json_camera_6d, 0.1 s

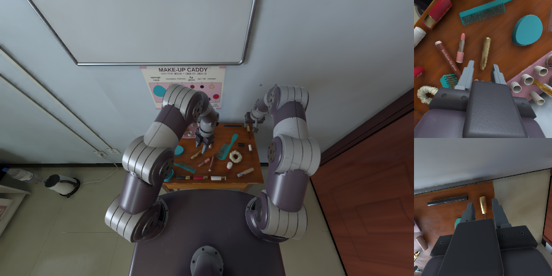R 260 -80 918, 0 31 95, 100 0 0, 41. L -30 54 825, -20 66 72, -64 -65 42, 41. Base. Head 0 57. Camera 1548, 0 -54 -84
{"right": {"position": [0.260, -0.080, 0.918], "rotation": [-0.005, -0.951, 0.310, 1.000, -0.004, 0.005], "gripper": 0.041}, "left": {"position": [-0.030, 0.054, 0.825], "rotation": [-0.746, 0.378, -0.548, -0.635, -0.650, 0.418], "gripper": 0.041}, "base": [0.000, 0.000, 0.000], "head": [0.001, 0.998]}

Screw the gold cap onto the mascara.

{"right": {"position": [0.259, -0.079, 0.924], "rotation": [-0.005, -0.951, 0.311, 1.000, -0.004, 0.004], "gripper": 0.041}, "left": {"position": [-0.033, 0.058, 0.831], "rotation": [-0.741, 0.387, -0.549, -0.642, -0.648, 0.409], "gripper": 0.041}, "base": [0.000, 0.000, 0.000], "head": [0.003, 0.997]}
